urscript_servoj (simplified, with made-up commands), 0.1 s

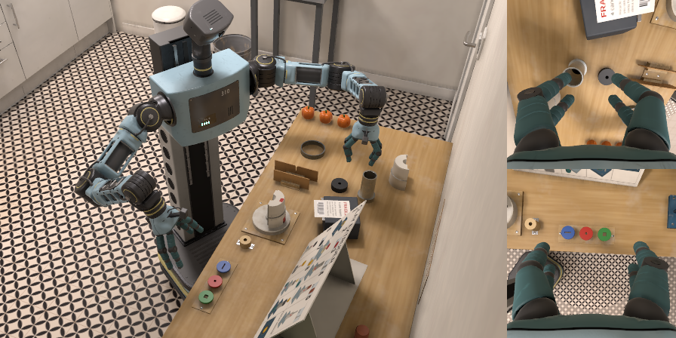R joints 33 60 -4 104 78 -97 76, 512 -357 166, 41 28 -87, 57 -82 0, 112, tips 19 -66 131, 19 66 131, -19 66 131, -19 -66 131. L joints 85 52 -65 85 89 -105 74, 531 289 177, 5 -10 -99, -76 -65 3, 54, tips 18 35 131, 19 -36 131, -19 -35 131, -19 35 131. Torso joints 604. Base. Camera 1392 -738 1291, -61 43 -67, 58 81 -1
right: servoj([0.5775, 1.0412, -0.0717, 1.8222, 1.3531, -1.6885, 1.3269])
right: rq_move(0)
right: set_thumb([0.019, -0.066, 0.131])
right: set_index([0.019, 0.066, 0.131])
right: set_middle([-0.019, 0.066, 0.131])
right: set_ring([-0.019, -0.066, 0.131])
left: servoj([1.4905, 0.9094, -1.1302, 1.4879, 1.5452, -1.8377, 1.2846])
left: rq_move(131)
left: set_thumb([0.018, 0.035, 0.131])
left: set_index([0.019, -0.036, 0.131])
left: set_middle([-0.019, -0.035, 0.131])
left: set_ring([-0.019, 0.035, 0.131])
set_torso([0.604])
set_base([0.000, 0.000, 0.0000])

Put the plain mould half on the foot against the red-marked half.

right: servoj([0.5769, 1.0411, -0.0723, 1.8223, 1.3523, -1.6880, 1.3269])
right: set_ring([-0.019, -0.067, 0.130])
left: servoj([1.5005, 0.9456, -1.1556, 1.3130, 1.4792, -1.8445, 1.0983])
left: set_index([0.019, -0.035, 0.131])
